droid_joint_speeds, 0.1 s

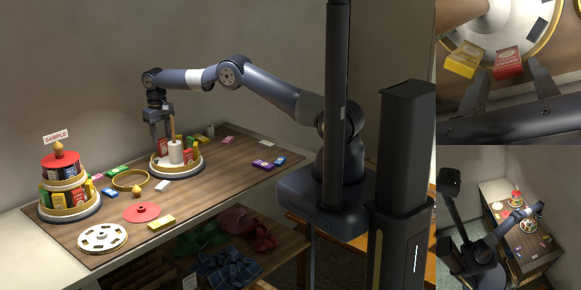R joints -23 77 18 0 85 15, 689 261 108, 0 -1 -100, -13 99 -1, 50. Torso joints 588. Base. Camera -925 1080 890, 76 -50 -42, -57 -82 -6

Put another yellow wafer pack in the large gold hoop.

[-0.16, -0.26, 0.14, -0.14, 0.23, -0.24, 0.55, -0.001, 0.000, 0.000, 0.00]
